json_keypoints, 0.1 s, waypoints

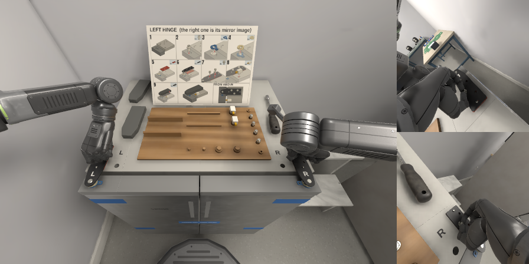R 410 -322 7, 1 -4 -100, 33 -94 5, 0, tips 16 35 106, 19 55 108, 7 45 63, -10 42 56, -22 42 51. L 409 307 7, -5 1 -100, 96 -28 -5, 0, tips 17 -35 106, 19 -55 108, 7 -45 63, -10 -43 56, -22 -42 51. Base. Head 0 43. Camera 130 -1 463, 65 0 -76, 0 -100 0
{"right": {"points": [408.0, -316.8, 127.4, 406.1, -312.7, 7.0, 412.9, -331.5, 8.0], "thumb": [16.4, 34.9, 105.8], "index": [18.7, 54.9, 108.3], "middle": [6.7, 45.1, 62.7], "ring": [-10.0, 42.0, 56.2], "little": [-21.9, 41.9, 51.0]}, "left": {"points": [415.0, 305.6, 126.4, 418.9, 304.5, 6.0, 399.5, 310.2, 7.1], "thumb": [17.4, -35.1, 105.9], "index": [18.6, -55.5, 107.8], "middle": [6.8, -45.3, 62.9], "ring": [-9.9, -42.9, 56.0], "little": [-22.0, -42.0, 50.6]}, "base": [0.0, 0.0, 0.000], "head": [0.001, 0.751]}

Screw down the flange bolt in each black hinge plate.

{"right": {"points": [408.5, -316.0, 124.2, 406.3, -311.3, 3.9, 413.5, -330.6, 4.7], "thumb": [18.4, 40.8, 103.3], "index": [20.2, 46.8, 103.3], "middle": [6.7, 45.1, 62.6], "ring": [-10.1, 42.2, 56.1], "little": [-21.6, 41.9, 50.9]}, "left": {"points": [415.6, 305.5, 124.8, 419.5, 304.4, 4.4, 399.4, 309.8, 5.5], "thumb": [18.0, -42.0, 102.9], "index": [20.1, -47.7, 103.5], "middle": [6.8, -44.6, 63.6], "ring": [-10.0, -43.1, 56.0], "little": [-21.3, -41.1, 51.0]}, "base": [-0.1, 0.2, 0.000]}
